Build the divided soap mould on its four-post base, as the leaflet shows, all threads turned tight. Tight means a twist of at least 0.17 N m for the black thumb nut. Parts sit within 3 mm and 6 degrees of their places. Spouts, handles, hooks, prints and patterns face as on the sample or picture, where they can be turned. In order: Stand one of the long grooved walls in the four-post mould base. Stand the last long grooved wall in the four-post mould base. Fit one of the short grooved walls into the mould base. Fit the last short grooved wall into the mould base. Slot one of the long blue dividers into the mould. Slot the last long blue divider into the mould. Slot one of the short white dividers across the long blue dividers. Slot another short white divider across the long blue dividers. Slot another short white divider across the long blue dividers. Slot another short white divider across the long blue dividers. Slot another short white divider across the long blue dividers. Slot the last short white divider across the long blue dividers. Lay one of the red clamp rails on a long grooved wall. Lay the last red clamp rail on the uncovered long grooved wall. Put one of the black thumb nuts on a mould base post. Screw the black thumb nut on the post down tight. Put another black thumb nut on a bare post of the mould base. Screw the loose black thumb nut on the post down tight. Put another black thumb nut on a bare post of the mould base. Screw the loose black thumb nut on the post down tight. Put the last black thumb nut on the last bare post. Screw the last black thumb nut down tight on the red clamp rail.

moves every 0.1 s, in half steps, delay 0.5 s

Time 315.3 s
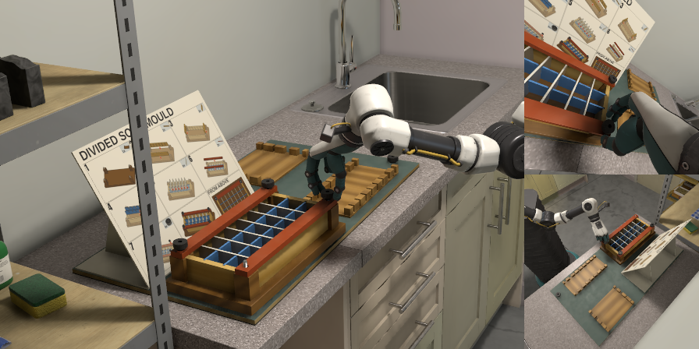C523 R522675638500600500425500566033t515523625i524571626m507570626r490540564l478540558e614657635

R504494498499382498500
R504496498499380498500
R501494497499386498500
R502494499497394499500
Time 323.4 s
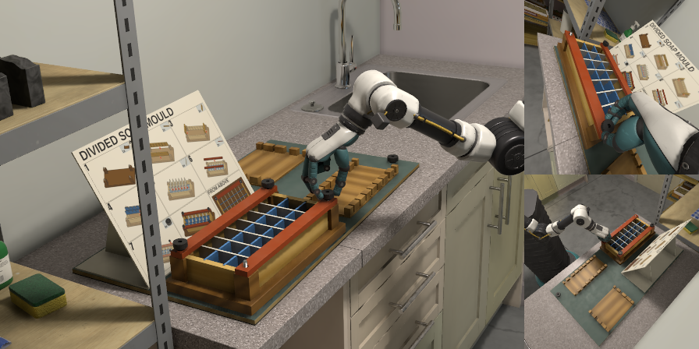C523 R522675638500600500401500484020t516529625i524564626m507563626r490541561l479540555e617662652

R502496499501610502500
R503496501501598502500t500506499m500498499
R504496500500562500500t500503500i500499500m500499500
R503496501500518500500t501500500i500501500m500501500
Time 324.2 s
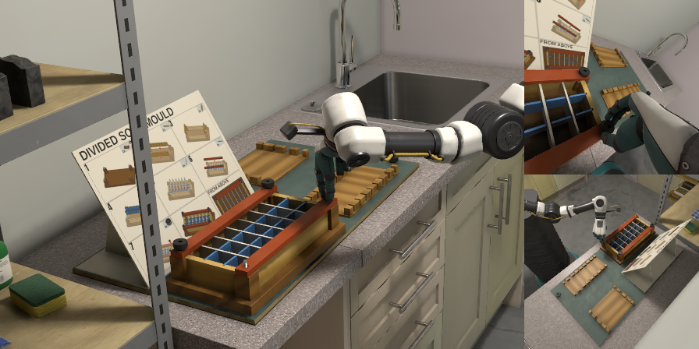C523 R522676638499600500489500599020t515528625i524563626m507562626r490541561l479540555e601641628

R501498497500386500500t500500499
R502496499500382500500m500501499r500500502l500500502
R503496501502380499500r500500502
R502496499501382502500r500500502
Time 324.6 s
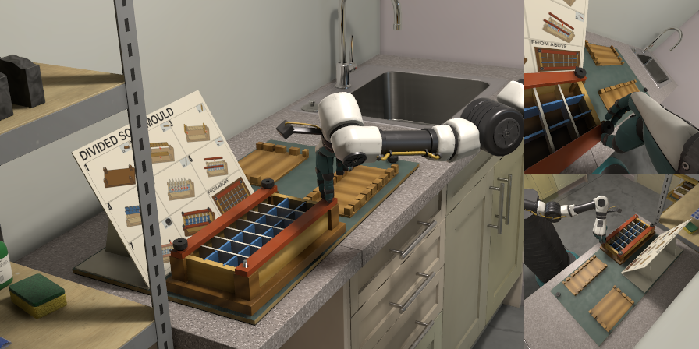C523 R522675639500600500490500599025t515525625i524566626m507564626r490541561l479540555e603643628

R501496497501380502500r500500502l500500501
R503496497500380500500
R503496497500380500500
R504496498499380498500l501499501
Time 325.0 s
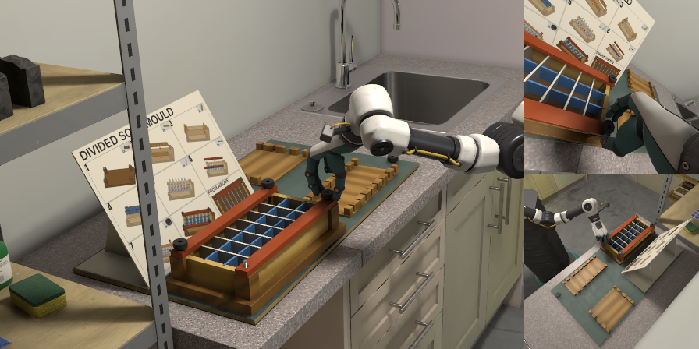C523 R522676638500600500425500566032t516523624i524570626m507570626r490541563l478540557e614658636

R504496498499380498500
R502494499499382498500
R502494499499386498500
R504494498497394499500
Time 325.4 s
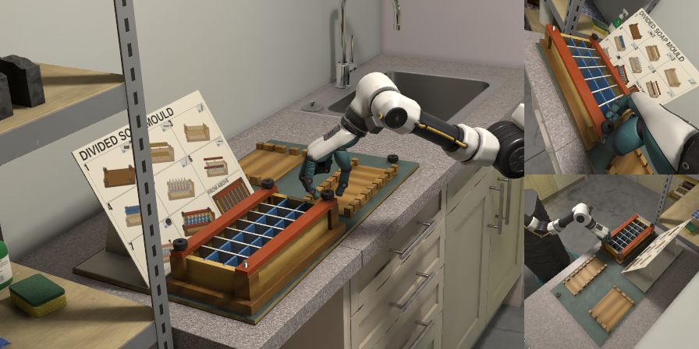C523 R522676638500600501401500489032t516523624i524570626m507570625r490541566l478540558e617662652

R504496498497402499500t499504500i500494500m500495500
R504496498500412500500
R503494497500432500500t500504500i500494499
R505494498500462500500t500503500i500496499m500495500
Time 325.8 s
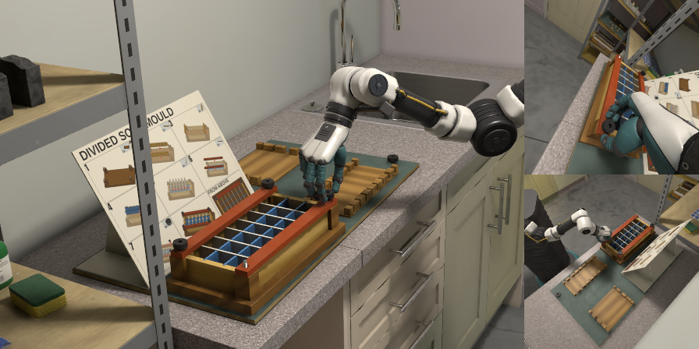C523 R522676638500600502441501419032t516523624i524570626m507570625r490541566l479539559e608654666

R506494499500486500500t500503500i500499499
Rt500499500m500495500
Rt500502499i499499500m500499499
Rt501504499m500498499r500500498l500500498
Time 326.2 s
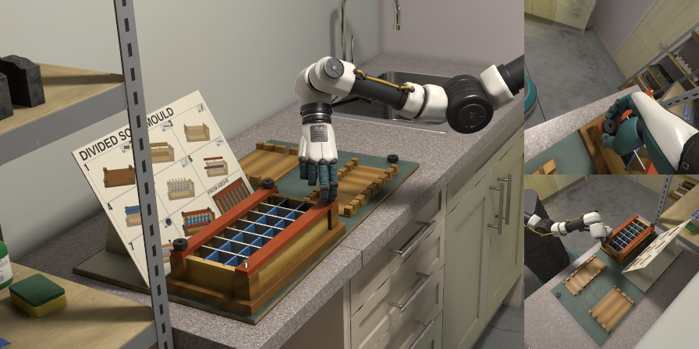C523 R522676638500600500506500400025t515526624i524566626m507567625r490541566l479539559e595639661

R503496501502522499500r500500497
R504496500500550500500l500500497
R504496500501576502500t500503500r500500497
R504496500501594502500t500502500i500498500l500501498
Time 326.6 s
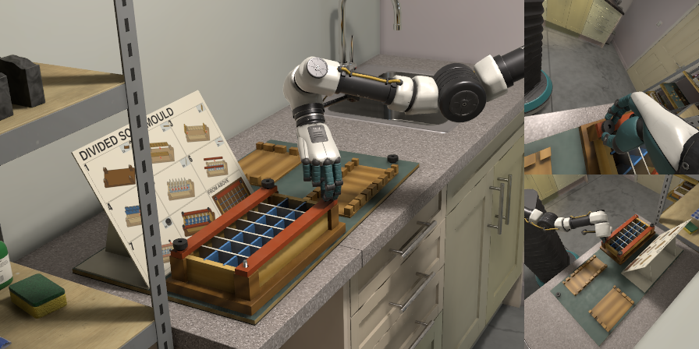C523 R522675638500600500524500403022t515527624i524564625m507564626r490541566l479539559e592633658

R503496501500608500500
R502498499498614501500i500497499r499501499
R502498499498618501500m499496498
R502498499499618503500
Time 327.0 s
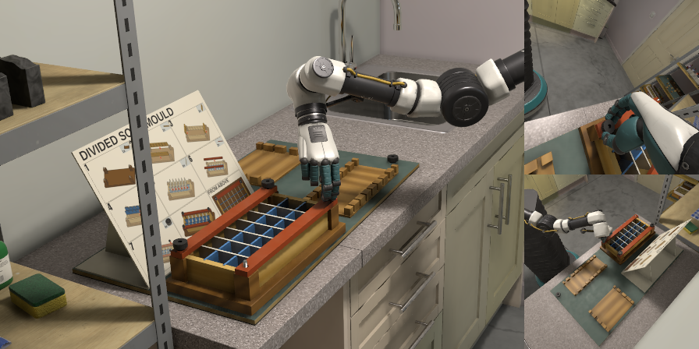C523 R522675638500600501508501400021t515528624i523564625m507564626r490541563l479539557e595638661

R502498499501618502500
R504496500501618502500m500498499
R503496501500620500500
R503496501502620499500
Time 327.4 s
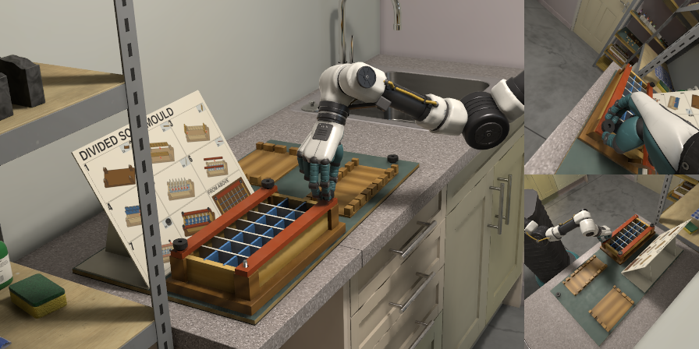C523 R522675638500600501442501419021t515529624i524564626m507565626r490541561l479540555e608654667

R503496501502620499500
R504496500503620501500
R504496500503620501500m500499500
R503496501500620500500
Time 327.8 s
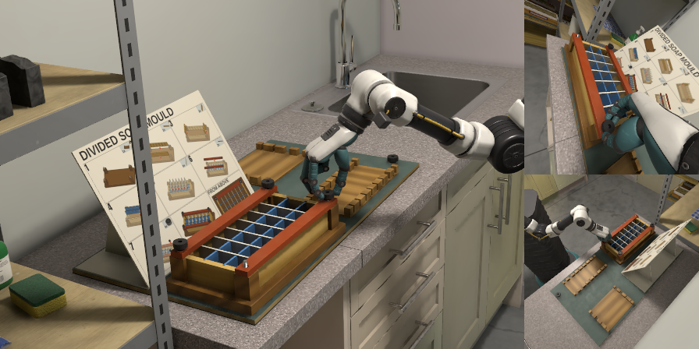C523 R522676638500600500401500487020t515528624i524564625m506564625r490541561l478540555e617662653

R503496501500614500500
R504496500500602500500
R504496500503574501500t501502500i500499500
R504496500500530500500t500501500i500501500m500501500
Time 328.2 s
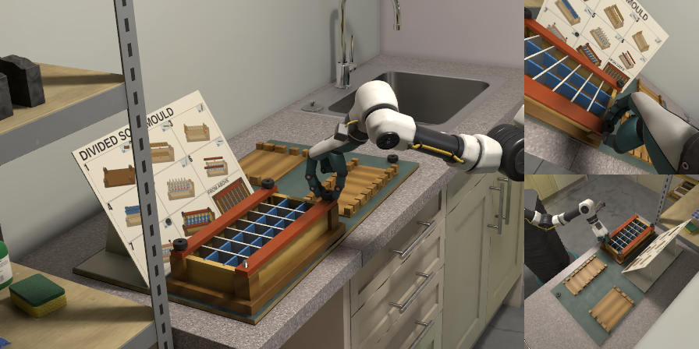C523 R522676638500600499424500565021t515528624i524564625m506563625r490541561l478540555e614658636

R504496500500488500500t500499500i500502500m500502500
R504496500500456500500t501496500i500504500m500504500
R502498499500430500500i500504500m500504500
R502498499500404500500
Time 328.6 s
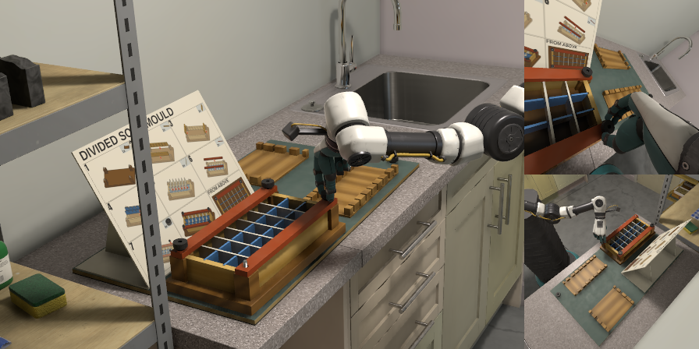C523 R522676638500600500492500600021t514527624i524563625m506563625r490541561l478540555e602642628

R502498499500388500500i500502500m500502500r500500502l500500501
R504496498501382502500t500501500m500502500l500500502
R502496499501382502500i500501500
R502496499501382502500r500500502l500500502
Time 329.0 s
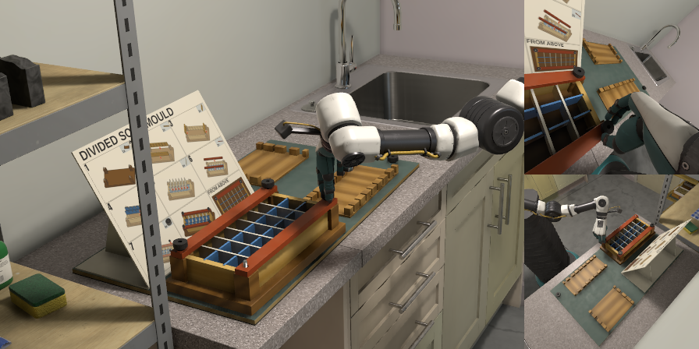C523 R522675638500600500494500600025t515525625i524565625m506565625r490541561l478540555e602642628

R502496499502380499500r500500502
R503496497502382499500
R503496497500380500500r500499501
R503496497498382501500r500499501l501499501
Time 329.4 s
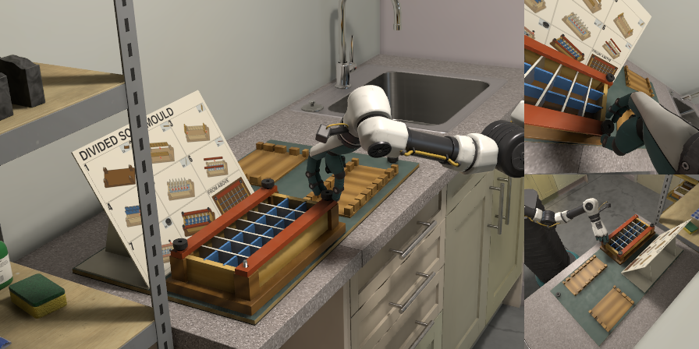C523 R522676638500600500429500570030t515523625i524568625m506569625r490541562l478540556e613657635

R502494499499380498500
R502496499499380498500r500500501
R504496498499384498500
R504496498497392499500
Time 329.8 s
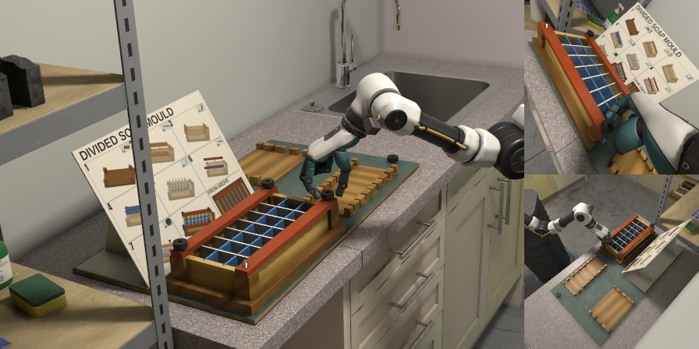C523 R522676638500600501400500495030t515524625i524569625m506570625r490541565l478540558e617662651

R502494499499398498500t500506500i499496500m500496500
R504494498500410500500
R505494496500424500500t500506500i500496500m500495500
R506494499500452500500t500500499i500496500m500495500
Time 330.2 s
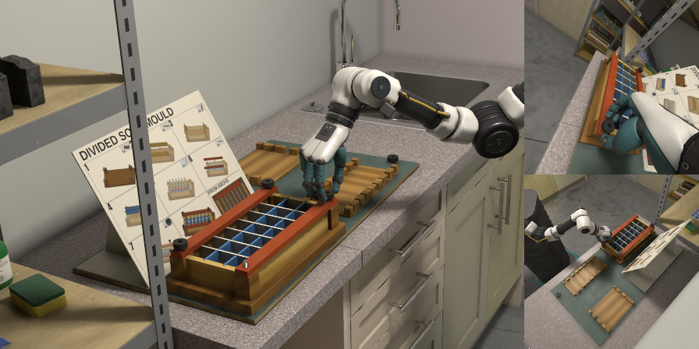C523 R522676638499600502436501423030t515524625i524569625m506570625r490540566l479539559e609655666

R505494498500478500500i500496500m500495500
Rt499500499i500496500m500498500
Rt499500500i500495500m500501500
Rt499501500i500499500m500499500
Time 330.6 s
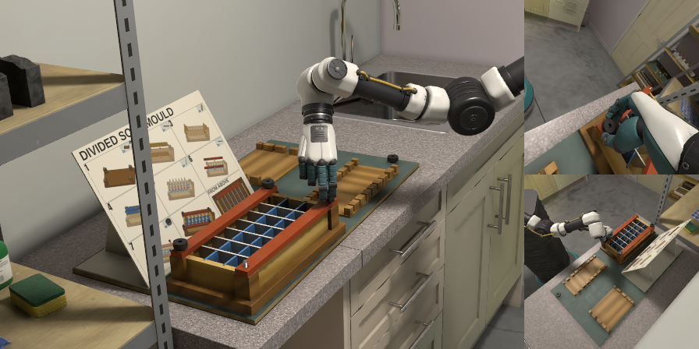C523 R522676638500600501494501400026t515527625i524567625m506568625r490540566l479539559e596640662

R503496501500514500500t500505499m500497499r500500498l500500499
R501496502500542500500r500500497l500500498
R503496501500568500500t500505499i499497499m500496499l501500497
R503496501500588500500r500500497
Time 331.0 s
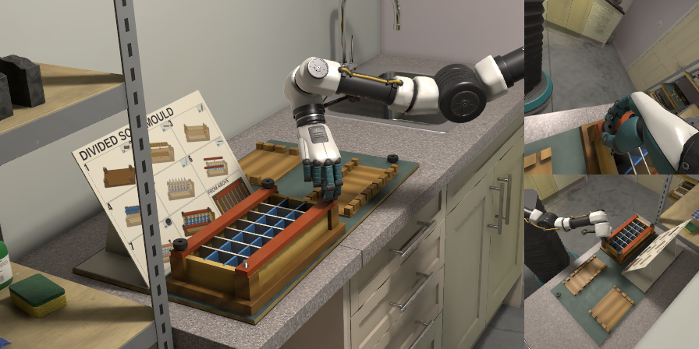C523 R522676638500600500524500403021t516527624i524562625m506563626r490540566l479539559e592633658

R503496501501602502500l500501498
R502496499501608502500r500501498
R502496499499612503500
R503496501498612501500
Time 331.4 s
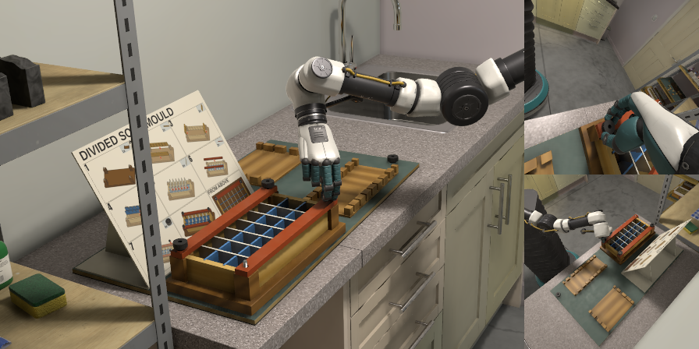C523 R522676638500600500512500401020t516528624i524563626m506564626r490540564l478539558e594637660

R503496501498614501500
R503496501500614500500
R503496501503614501500
R503496501503614501500
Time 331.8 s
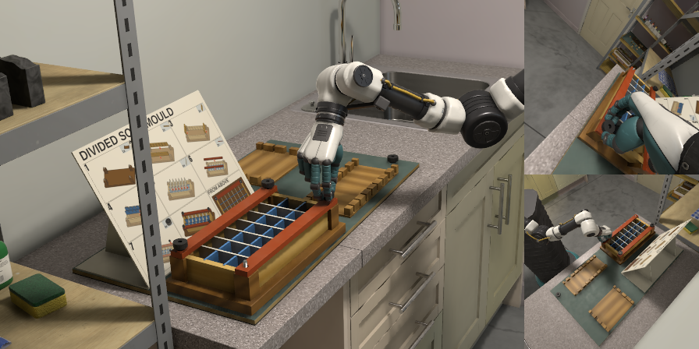C523 R522676638500600501448501415020t516528624i524562626m506564626r490541562l478540555e607653667

R503496503502614499500
R503496503502614499500
R503496503502614499500
R505496502503614501500
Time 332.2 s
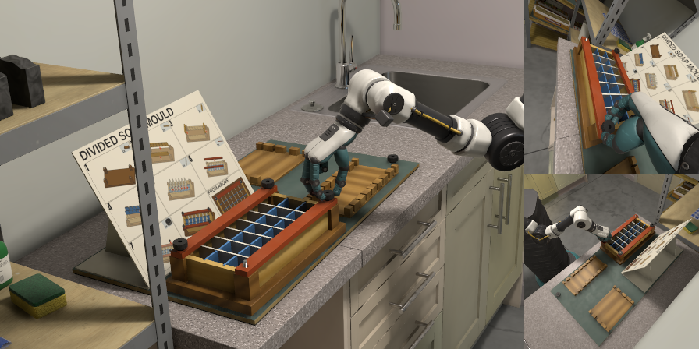C523 R522676638500600499405500468020t516528624i524562626m506563626r490541561l478540555e616662656

R505496502501610502500
R504496500501600502500
R504496500500578500500t499503499i500498499m500498499
R506496499500538500500t500501500i500499500m500499500
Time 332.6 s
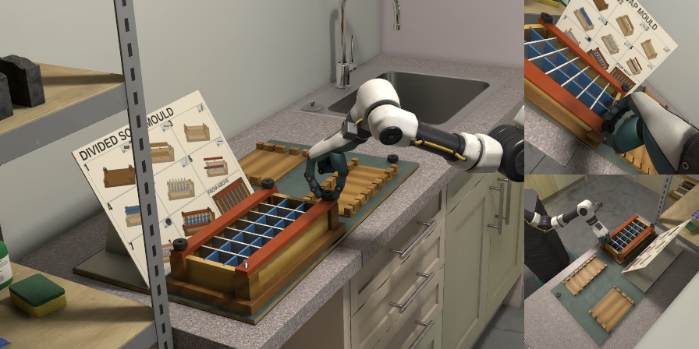C523 R522676638500600499416501554020t516528624i524562626m506563626r490541561l478540555e615659638

R504496500500496500500t500499500i500502500m500502500
R504496500500460500500t500497500i500504500m500504500
R504496498500436500500t500496500i500506500m500506500
R504498498500412500500
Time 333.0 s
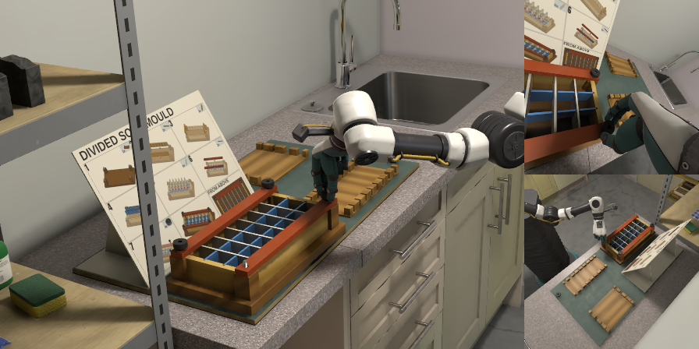C523 R522676638499600500468500595020t516527624i524562625m506562626r490541561l478540555e606647629

R502496499500396500500t500499500i500505500m500504500r500500501l500500501
R502496499501388502500t499501500i500503500r500500502l500499502
R500496500501386502500r500499503l501499503
R501496497501386502500r500499503l501499503
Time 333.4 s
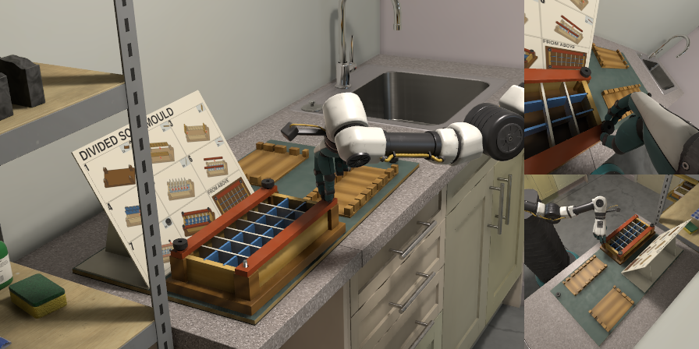C523 R522676639500600500482500598023t517525625i524563625m506564626r490541561l478540555e604645629

R501496497500388500500r500500502
R503496497500386500500r500500502
R504496498500386500500t499500500
R504496498500386500500
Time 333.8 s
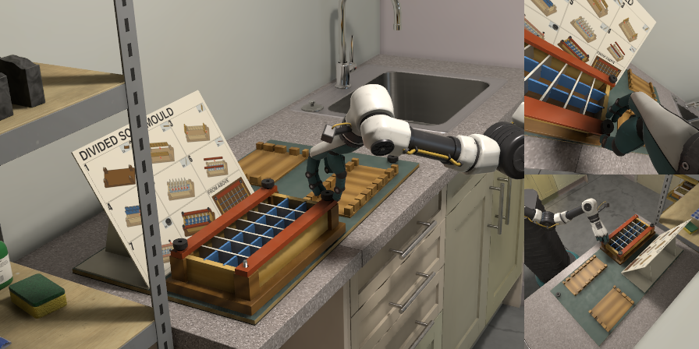C523 R522676638500600500431500572031t517523624i524569625m506569626r490541562l478540556e614658636

R502496499500388500500
R502496499499388498500
R504496498499386498500
R504494498499390498500
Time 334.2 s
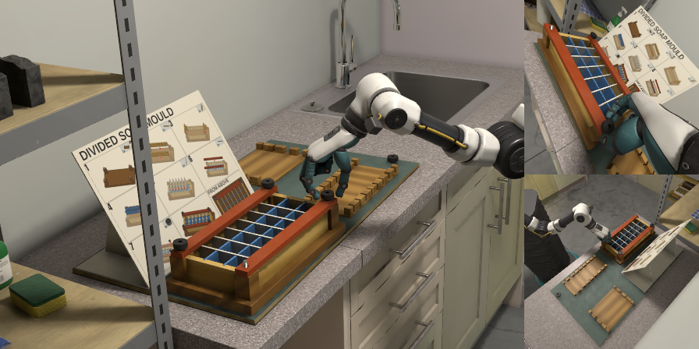C523 R522676638500600500400500492031t516524624i524570625m506570626r490540565l479539559e617662652

R502494499499396498500t500505500i500495500m500494500
R503494497499408498500
R505494496498426501500t500505500i500495500m500494500
R506494499500454500500t500505500i500495500m500494500
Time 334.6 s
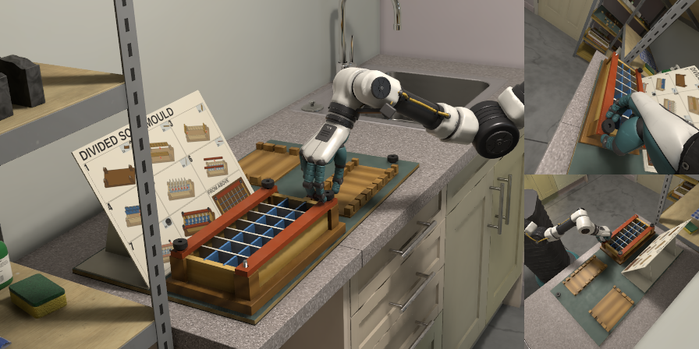C523 R522676638499600501436501423031t515524624i524570625m506570626r490540566l479539559e609655666

R504494500500480500500t499500500i500495500m500494500
Rt499500499i500495500m500499499
Rt500505498i500499499m500497498
Rt500509498i499499499m500496498r500500498l500500499
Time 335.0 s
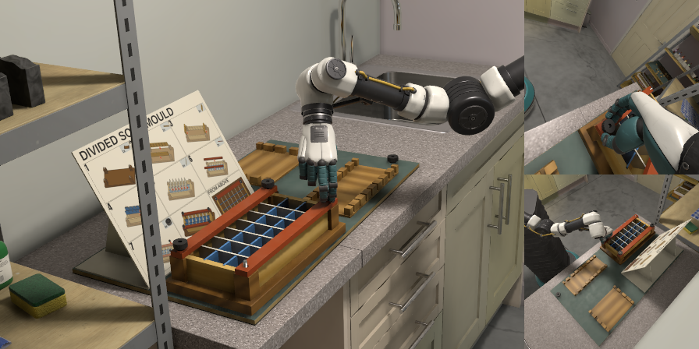C523 R522676638500600501503501400024t515527625i524566625m506566626r490540566l479539559e596640661

R503496501501514502500t500508499r500500497l500500498
R503496501501542502500i499498499l500500497
R504496500500568500500t500506499i500497499r500500497
R504496498500588500500r500501498l501501498
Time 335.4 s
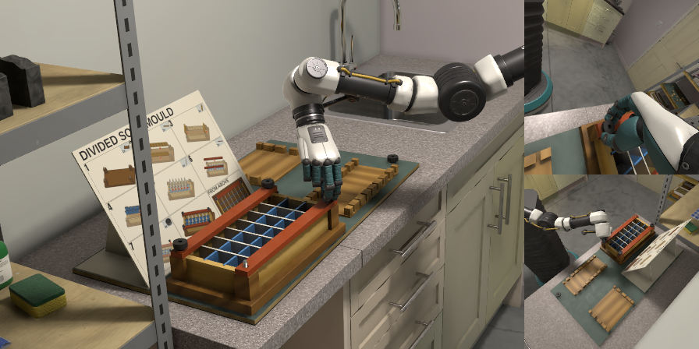C523 R522676638500600500524500403021t516526625i524562626m507563627r490540566l479539559e592633658

R502496499500602500500
R502496499498610501500
R502496499499612503500
R502496499501612502500
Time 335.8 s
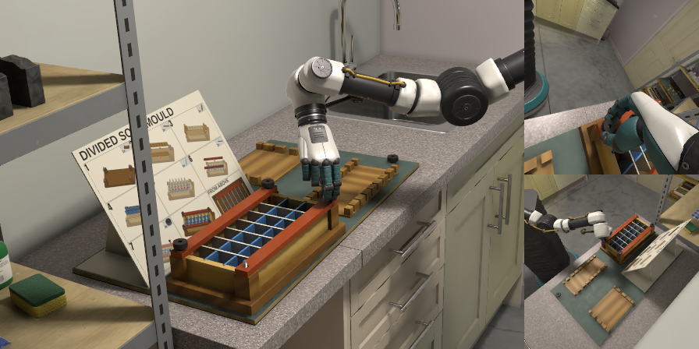C523 R522676638499600501512501401020t516529625i524563625m507564626r490540563l478539557e594637660

R502496499500614500500
R503496501500614500500
R503496501501614502500
R503496501501614502500
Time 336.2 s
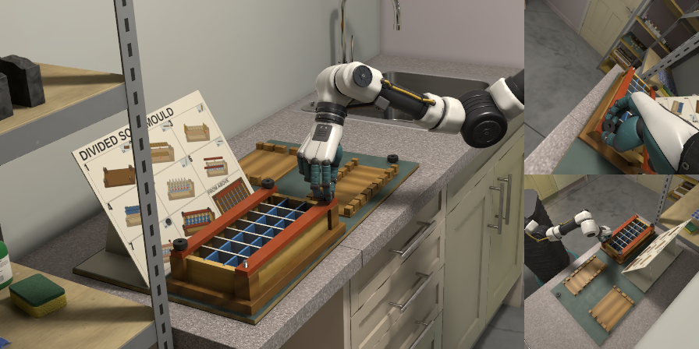C523 R522676638500600501447501415020t516529625i524563625m507564626r490541562l479540555e607653667

R503496501502614499500
R503496501502612499500
R503496503502612499500
R503496503501614502500
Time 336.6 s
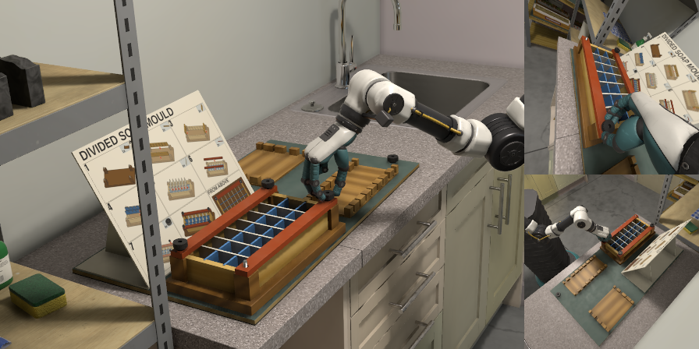C523 R522676638500600500403500477020t516529625i524563625m507564626r490541561l479540555e616662656

R503496503501612502500
R504496500503600501500
R504494500502578499500t500505499i499499500m499497499r500500499
R504496500500538500500t500502500i499500500m500499500r500500499
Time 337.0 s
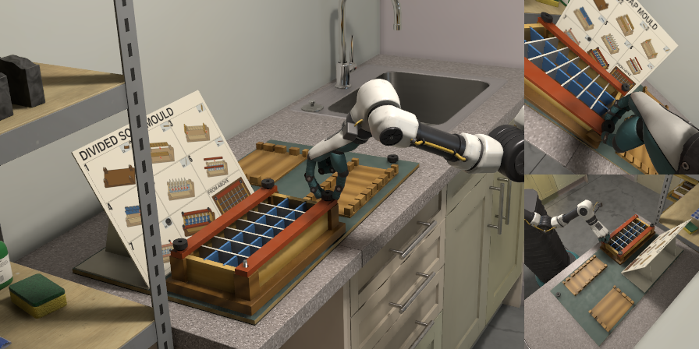C523 R522676638500600499411500545020t516529625i524563625m507563626r490541561l479540555e615659638

R505496502500496500500t500499500i500501500m500502500r500500501
R504496500500462500500t500497500i501504500m500504500r500500501
R504496498500438500500t500496500i501506500m500507500
R502498499500412500500t498496499m500506499r500500502l500500502
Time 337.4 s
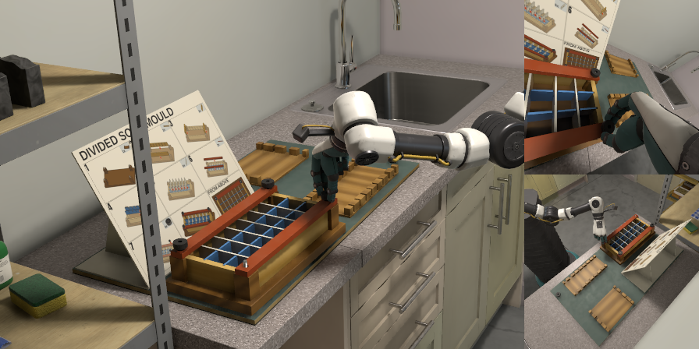C523 R522676638499600500475500597020t516528625i524562625m507563626r490541561l479540555e606647629

R502498499500394500500t499499499i499503500
R502496499500388500500i499502500
R502496499501386502500t500502500r500500502l500500502
R501496497501386502500
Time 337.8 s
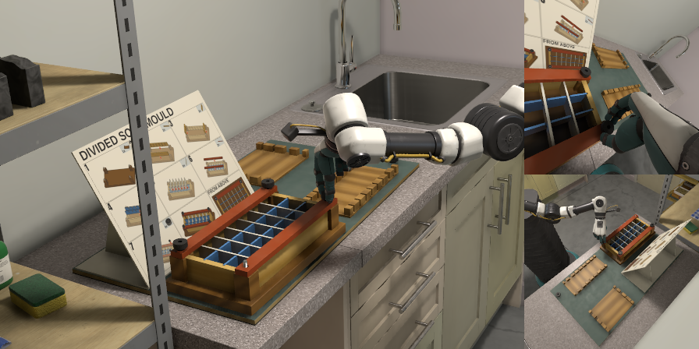C523 R522676639500600501482499598024t517525625i524564625m507564626r490541562l479540555e604645629

R503496497500386500500m500499500
R503496497500388500500r500499501l500499501
R502496499500388500500
R502496499500386500500
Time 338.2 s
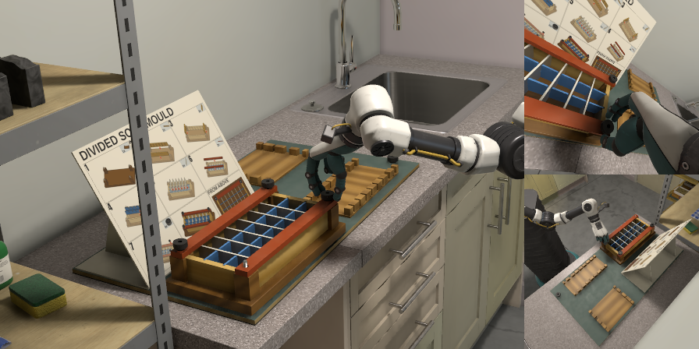C523 R522676639500600500431500572032t515522624i524569625m507570625r490541563l479540557e614658636

R503496497499386498500
R503496497499386498500
R504496498499388498500
R502494499497392499500
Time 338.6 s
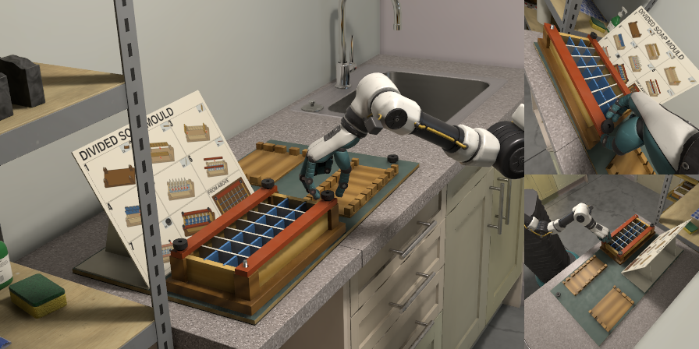C523 R522676638500600501400500492031t516524624i524570625m507570625r490541565l479540559e617662652

R504494498497396499500t499505500i500496500m500495500
R504494498500408500500
R505494498500424500500t500505500i500496500m500495500
R504494500500454500500t500500499i500496500m500495500
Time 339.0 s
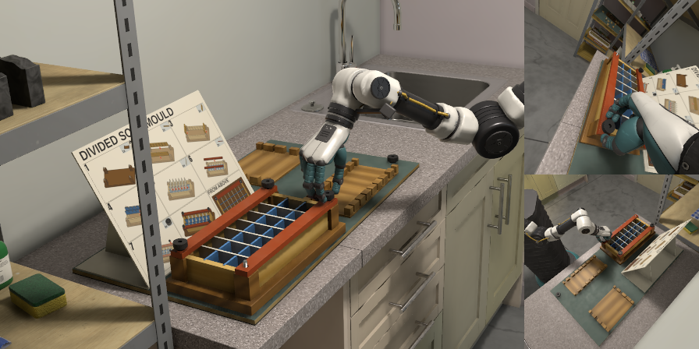C523 R522676638500600502436501423030t516524624i524570625m507569625r490540566l478539559e609655666

R504494498500480500500i500496500m500499500
R504496500t499500500i500495500
Rt499500500i500499500m500499499
Rt500504499m500496499r500500499l500500499
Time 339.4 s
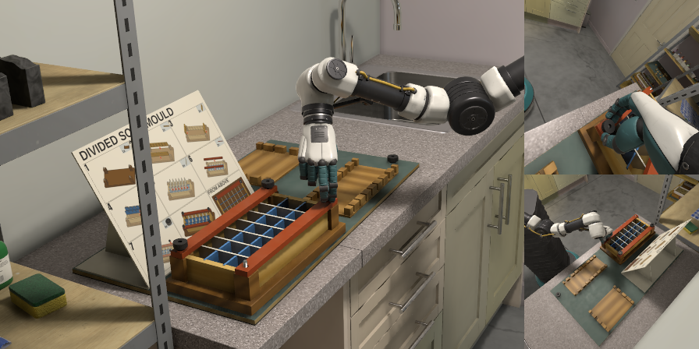C523 R522676638500600500495500400026t515526625i524568625m507567625r490540566l479539559e596640662

R504496500500502500500t500509498i499497499m499495498r500501498l500500498
R504496500500506500500t501514496i499494497m499492497r500500497l501500497
R504496500500518500500t501515496i499493498m499492497r500500497
R504498498501536502500t501515496i499493498m500491497r500500497l501501497
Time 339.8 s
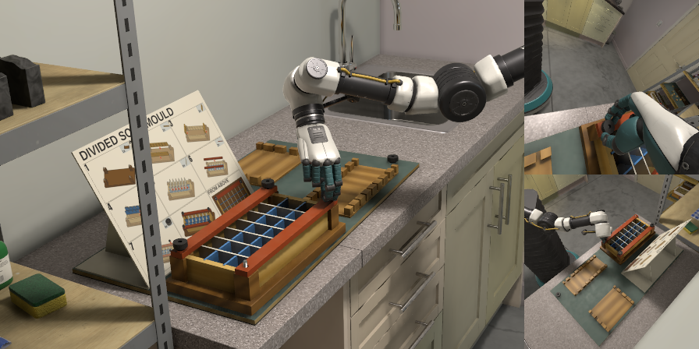C523 R522676638500600500524500403022t516526624i524563626m507564626r490540566l479539559e592633658

R504500498501558502500i499493498r500500497
R504500498500580500500t501516495i499491497m500490496r500500497l500501498
R502502499500594500500t502520494i498491497m499488495r499500497l500500498
R502502499498602501500t503521493i498491497l500500498
R502504499498604501500r500501498l500501498
